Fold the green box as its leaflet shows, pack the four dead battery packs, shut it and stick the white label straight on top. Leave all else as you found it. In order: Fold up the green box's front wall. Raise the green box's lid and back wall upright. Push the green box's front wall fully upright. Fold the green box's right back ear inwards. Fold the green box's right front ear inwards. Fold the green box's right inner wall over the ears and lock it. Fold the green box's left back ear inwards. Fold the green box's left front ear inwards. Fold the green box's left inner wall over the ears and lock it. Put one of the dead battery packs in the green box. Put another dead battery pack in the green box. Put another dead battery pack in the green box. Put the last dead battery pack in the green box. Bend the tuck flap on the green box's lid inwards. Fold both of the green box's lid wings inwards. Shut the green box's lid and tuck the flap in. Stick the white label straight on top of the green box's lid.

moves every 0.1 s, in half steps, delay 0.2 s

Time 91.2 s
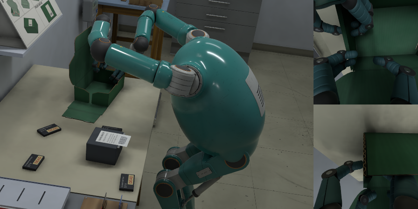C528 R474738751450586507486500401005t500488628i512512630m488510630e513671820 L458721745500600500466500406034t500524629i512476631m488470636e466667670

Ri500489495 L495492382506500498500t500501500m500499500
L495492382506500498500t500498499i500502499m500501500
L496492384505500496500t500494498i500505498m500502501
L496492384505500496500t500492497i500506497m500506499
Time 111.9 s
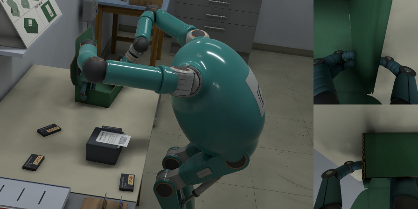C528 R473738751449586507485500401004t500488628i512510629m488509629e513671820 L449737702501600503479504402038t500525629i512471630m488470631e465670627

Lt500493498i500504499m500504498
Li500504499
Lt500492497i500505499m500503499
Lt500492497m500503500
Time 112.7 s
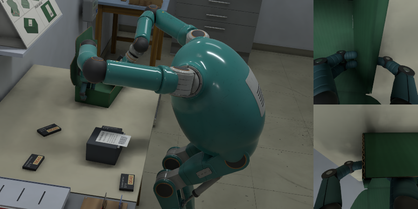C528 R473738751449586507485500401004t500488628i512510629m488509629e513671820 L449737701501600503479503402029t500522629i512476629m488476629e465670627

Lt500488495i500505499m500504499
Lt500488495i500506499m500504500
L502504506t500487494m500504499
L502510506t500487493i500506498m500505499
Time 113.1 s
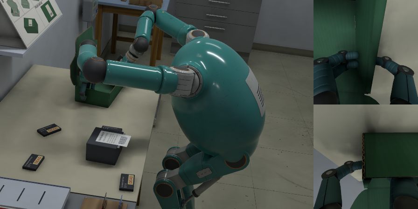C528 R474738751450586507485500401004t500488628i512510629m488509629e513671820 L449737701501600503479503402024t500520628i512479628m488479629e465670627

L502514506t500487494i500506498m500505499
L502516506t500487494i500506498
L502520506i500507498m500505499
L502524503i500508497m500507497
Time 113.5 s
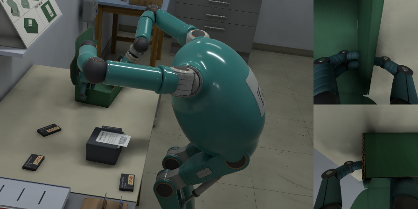C528 R474738751449586507485500401004t500488628i512510629m488509629e513671820 L449738701500600503479503402020t500518627i512481628m488480628e465670626

L501524502t500487494
L501524502
hold
Rm500490495
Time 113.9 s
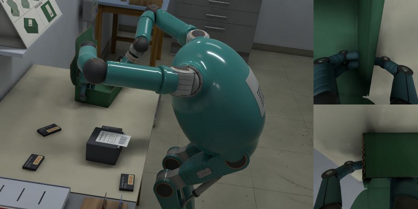C528 R474738751449586507485500401004t500488628i512510629m488509629e513671820 L449738701500600504479504402021t500518627i512480628m488480628e465671626

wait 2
L501512502500500497500
L500504500502502496500
L500500500508502497500
L498496501510500497500t500487494i500510497m500509498
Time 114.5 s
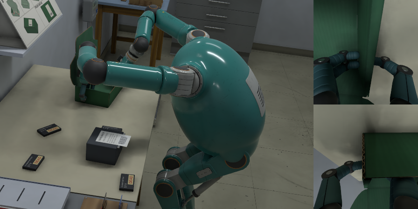C528 R474738751449586507485500401004t500488628i512510629m488509629e513671820 L449738701501600505479505402020t500517628i512480628m488480628e465671626

L498494501513500497500
L500496500513500497500t500487493i500511495m500510496
L500498500515500496500e509498475
L499496498515500496500t500486493i500512495m500511495
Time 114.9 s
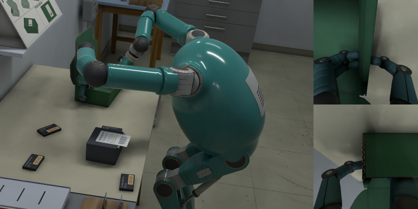C528 R474738751450586507485500401005t500488628i512510629m488509629e513671820 L449738700503599514479514403018t500516628i512480630m488480630e467672620

L499496498513500497500i500512494
L499500498509500498500
L499500498506500498500
hold
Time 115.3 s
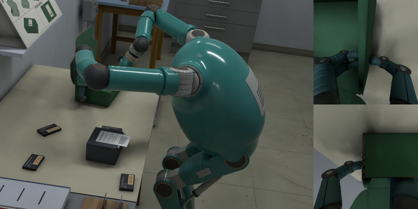C528 R474738751449586507485500401005t500488628i512510629m488509629e513671820 L449737700505597522479522405018t500515628i512480630m488480630e468672617

hold
Lt500491495i500510495m500509495
Lt500497499i500504499m500503499
Lt500501500i500499500m500499500
Lt500502500i500498500m500498500
Lt500503500i500497500m500497500
hold
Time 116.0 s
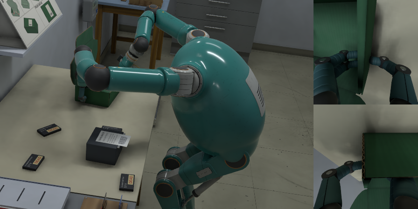C528 R474738751449586507485500401004t500488628i512510629m488509629e513671820 L449737700505597523479524405019t500515629i512479631m488479631e469672616

Lt500499500i500503499m500503499
Lt500493497i500509496m500509497
Lt500487494i500514494m500513495
Lt500487493i500514494m500513494
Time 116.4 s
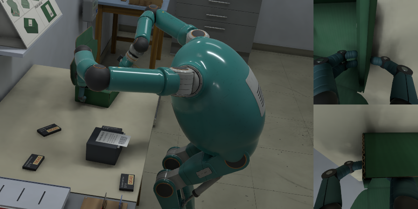C528 R474738751449586507485500401004t500488628i512510629m488509629e513671820 L449737700505597524479524405025t500518629i512476631m488476631e469672615

Li500511495
hold
Lt500488493
L499500498
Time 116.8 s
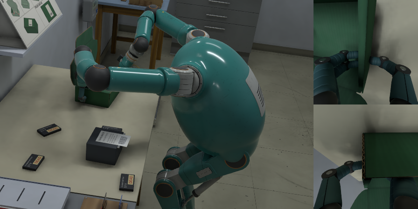C528 R474738751449586507485500401004t500488628i512510629m488509629e513671820 L449737700505597523480524405018t500515628i512480630m488480630e469672615

hold
hold
L499500498507500500500
L499500498513500497500t500487492i500512495m500512495
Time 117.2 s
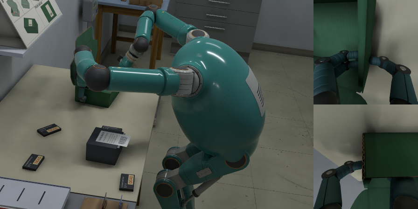C528 R473738751449586507485500401004t500488628i512510629m488509629e513671820 L449737700505597523479524405017t500515628i512480630m488480630e469672615

L500500500518500497500
L498498501518500497500
L498498501518500497500
L498498501518500497500
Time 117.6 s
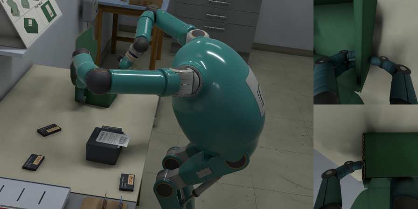C528 R473738751449586507485500401004t500488628i512510629m488509629e513671820 L449737699507594533480534408018t500514628i512479631m488479631e471674611

L498498501518500497500
L500498500516500495500t500488494i500514493m500514492
L501500502510500497500
L500500503
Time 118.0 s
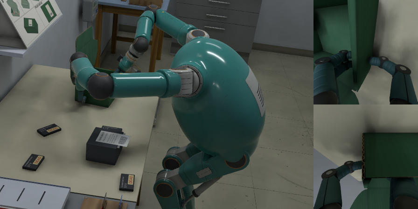C528 R473738751449586507485500401004t500488628i512510629m488509629e513671820 L449737700510589544481545413018t500514627i512479632m488479632e473676606

hold
Lt500489495i500515491
Lt500492497i500511494m500511494
Lt500497499i500504498m500504498
Lt500501500i500499500m500499500
Lt500502500i500498500m500498500
Lt500503501i500496500m500496500
Lt500503501i500496500m500496500
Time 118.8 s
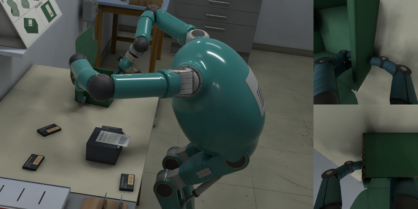C528 R473738751449586507485500401004t500488628i512510629m488509629e513671820 L449737700510589545481546413020t500515627i512478632m488478632e473676606

Lm500497499
Lt500502499
Lt500501499i500500499
hold
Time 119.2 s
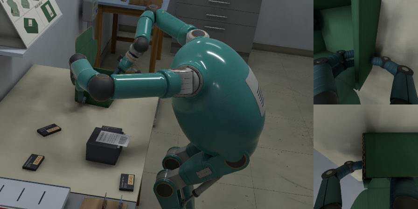C528 R473738751449586507485499401004t500488628i512510629m488509629e513671820 L449736700510588546481547414029t500519628i512473633m488473633e473677606

hold
L499504498487500503500i500501499
L500508500474500505500m500502499
L501510502468500507500i500502499
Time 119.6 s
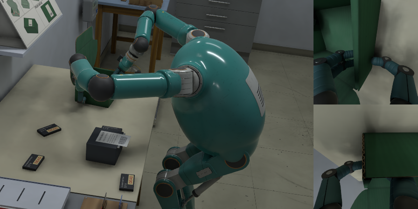C528 R473738751449586507485500401004t500488628i512510629m488509629e513671820 L449737700510589544481545413031t500520627i512472632m488472632e473677606

L500510503465500507500
L499508506465500507500m500502500
L499508506463500508500
L501510504465500507500
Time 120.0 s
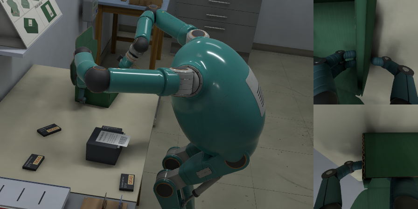C528 R473738751449586507485500401004t500488628i512510629m488509629e513671820 L449738700505598521479522405030t500520627i512473631m488473631e469674615

L502508506469500506500i500501501m500501501
L501506504478500504500
L499504506488500504500t500505503i500506499m500502499
L498502504494500502500i500504499m500501499
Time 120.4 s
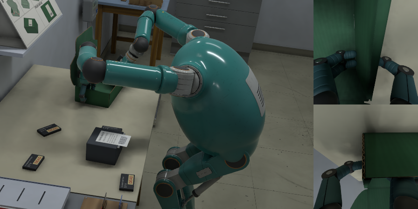C528 R473738751449586507485500401004t500488628i512510629m488509629e513671820 L449740700500600497479497402030t500520627i512474632m488474632e465671628

L500502503t500498500i500505497m500506497
L500502500504500499500t500490496i500509496m500510496
L500502500507500500500t500485492i500512493m500513494
L500500500509500498500t500487494i500510496
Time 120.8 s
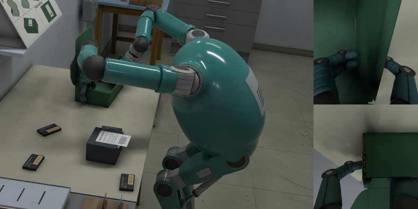C528 R473738751449586507485500401004t500488628i512510629m488509629e513671820 L449740701499600494479494402027t500522628i512478630m488478630e464671632

L500500503509500498500t500488494i500510496m500510496
L500500503506500498500t500488495
Lt500487495i500509497m500510497
Lt500487494i500509497
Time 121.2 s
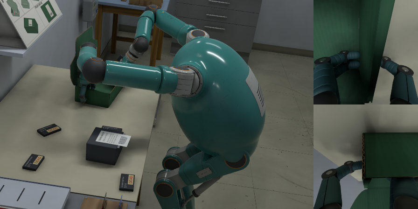C528 R473738751449586507485500401004t500488628i512510629m488509629e513671820 L449741700500600500479500402020t500518627i512482629m488482629e465671628

Lt500487494i500509497m500510497
Lt500487493m500510496
Lm500509496
hold
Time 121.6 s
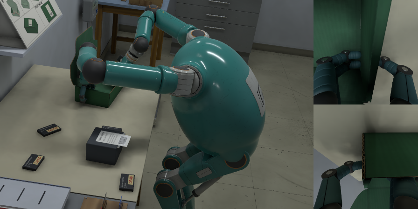C528 R473738751449586507485500401004t500488628i512510629m488509629e513671820 L449740700500600500479500402017t500517628i512484629m488484629e465671628

hold
hold
hold
hold
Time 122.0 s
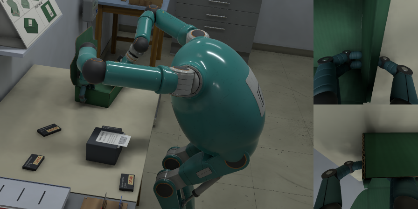C528 R474738751449586507485500401004t500488628i512510629m488509629e513671820 L449740700500600500479500402014t500517628i512485629m488485629e465671628

hold
hold
L502500506506500498500
L501498504512500499500e505496484
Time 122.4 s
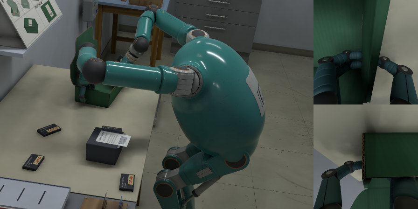C528 R474738751449586507485500401004t500488628i512510629m488509629e513671820 L449740700500600500479500402014t500516628i512486629m488485629e465671628

L500498503513500497500i500505498
L500498503515500496500t500486493i500508497m500510495
L501498502515500496500i500509497
L501498502514500499500
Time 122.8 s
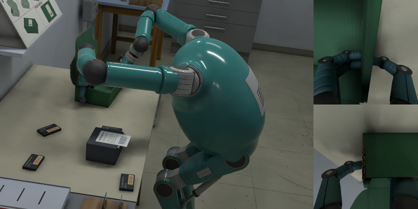C528 R474738751449586507485500401004t500488628i512510629m488509629e513671820 L449740700502600507479508402013t500515627i512486629m488485629e466671625

L500496503516500498500m500510495
L500496503515500496500t500487494i500508496m500510495
L501498502515500496500i500508497
L500496503513500497500
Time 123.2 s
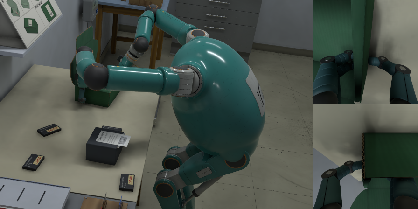C528 R474738751449586507485500401005t500488628i512510629m488509629e513671820 L448740699504598518480518404006t500512626i512489629m488489628e467673619

L500496503509500498500i500509496m500510495
Li500509495m500511494
L501498504503500500500
hold
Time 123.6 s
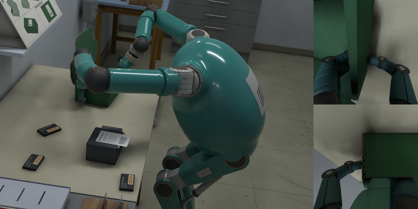C528 R474738751449586507485500401004t500488628i512510629m488509629e513671820 L448740699505597524480525405006t500511627i512488631m488488630e469674615

hold
L500500503497500500500
Rt500511494i500492496m500493497 L500500503491500502500
Rt500504498i500497499m500497499 L500500503487500503500
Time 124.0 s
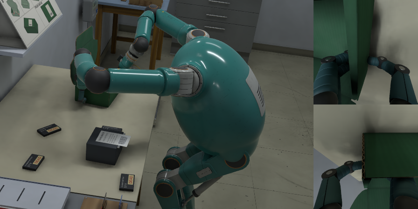C528 R474738751449586507485500401004t500488628i512510629m488509629e513671820 L448740699505597524480524405006t500511627i512488631m488488630e469674615

R502508499t500499500i500501500m500501500 L500500500487500503500
R506490498t500498500i500502500m500502500 L500500500488500504500t500487493i500511494m500512493
R510466497t500496500i500504500m500504500 L500500500490500503500
R512442499t500496500i500504500m500504500 L500500500493500500500
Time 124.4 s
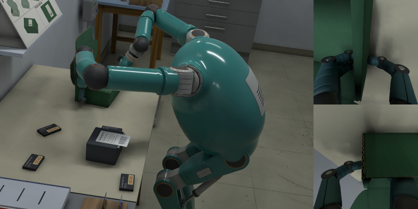C528 R474738751450586507486500401006t500487628i512511629m488510630e513671820 L448740699503599514479515403005t500511628i512489630m488489630e467673619

R512432493500496497500t500490501i500511500m500512500 L499500498
R510434464503480480500t500492502i500511501m500513500e497448480
R507440431505464464500i500507501m500509501
R508456408504456456500m500503501
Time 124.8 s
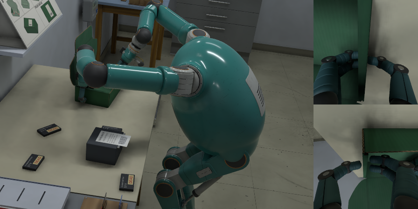C528 R476725750452588506489501401020t500480629i512518630m488517630e515664820 L448740699502599510479510403004t500510628i512489630m488489629e467672621

R508474395505454454500t500499500
R509488390505454454500
R506494390504454456500
R498502393502462463500e445512386
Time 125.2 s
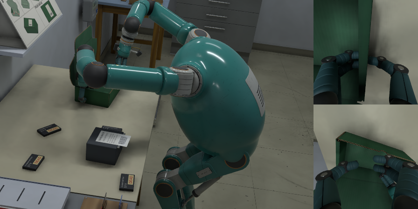C528 R479717729483599499523502403030t500476630i512523630m488523631e505657806 L448740699503600510479510403004t500510628i512489630m488489629e467672621

R489512397501470472500
R481522416501484484500
R478526439
R484516469
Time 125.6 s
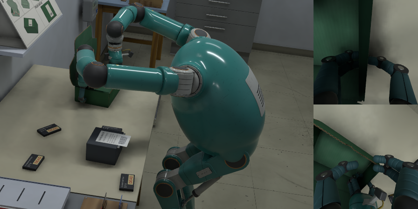C528 R479718706509600499547495412030t500476630i512523630m488523631e492660782 L448740699502599510479510403004t500510628i512489630m488489629e467672621

hold
R500502500
R500500500
hold
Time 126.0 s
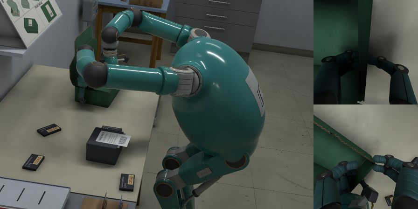C528 R476721700510600500548495412030t500476630i512523630m488523631e490663772 L448740699502599510479510403004t500510628i512489630m488489629e467672621

hold
hold
R500498500 L503502500
hold
hold
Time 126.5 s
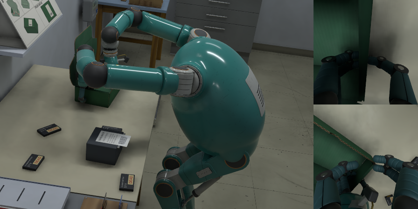C528 R476721700510600499547495412030t500476630i512523630m488523631e490663773 L448740699502599510479510403004t500510628i512489630m488489629e467672621

hold
R488512501500496500500
R477524503500494500500
R478526501
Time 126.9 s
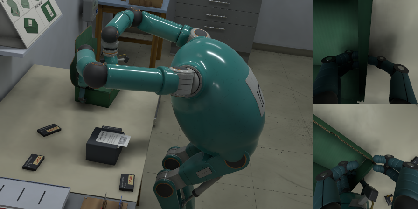C528 R475722700510600499548495413030t500476630i512523630m488523631e490664773 L449740699502599510479510403004t500510628i512489630m488489629e467672621

R490524500
R496522501
R498524501e498506501 L500504500
R497528502e499506498 L500506500
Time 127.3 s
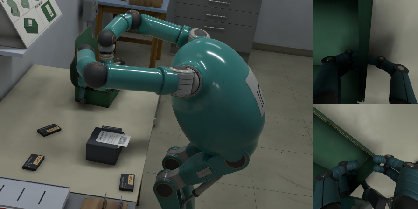C528 R472726700510600499550494414029t500476630i512523630m488522629e489666772 L449740699502599510479510403004t500510628i512489630m488489629e467672621

R495530504m500502505 L500508500
R495530506m500503506
Ri500502503m500504507 L500508500
Rm500504508
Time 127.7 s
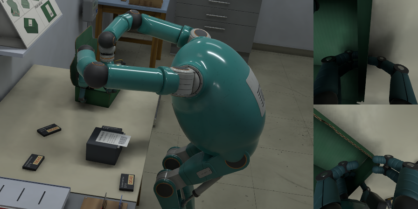C528 R473727699509600498550493414028t500476630i512521628m488520625e489667772 L449740699502599510479510403004t500510628i512489630m488489630e467672621

Ri500503504m500505509
Rm500506510
hold
Ri500504505m500508511 Lt500491495i500509496m500510495
Rm500509512 Lt500497499i500503499m500504499
L500506500t500501500i500499500m500499500
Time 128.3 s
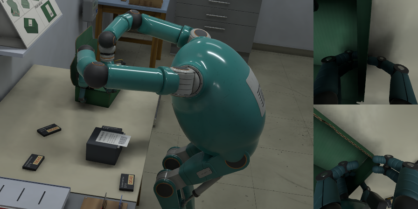C528 R473727699509600497550493414028t500476630i512522629m488520626e489667773 L449740699502600510479510403004t500510628i512489630m488489630e466673621

Ri500504504m500510512 Lt500502500i500498500m500498500
R495532504i500504504m500511511 L500504500
Rm500512511 L497500500
hold
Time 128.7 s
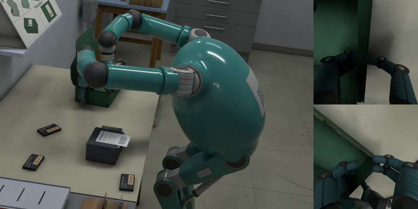C528 R473727700509600497550493414028t500476630i512522630m488521629e489667773 L449741699502599510479510403007t500511628i512487631m488487630e466673621

Ri500505504m500513511
hold
hold
Rm500514511 Lt500499500m500501500
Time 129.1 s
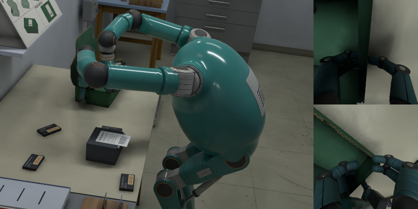C528 R473727700509600497550493414028t500476630i512523631m488521629e489667773 L449741699502599510479510403009t500512628i512487631m488487630e467673621

Rm500514510
L494502499
Rm500515510
Lt500499499
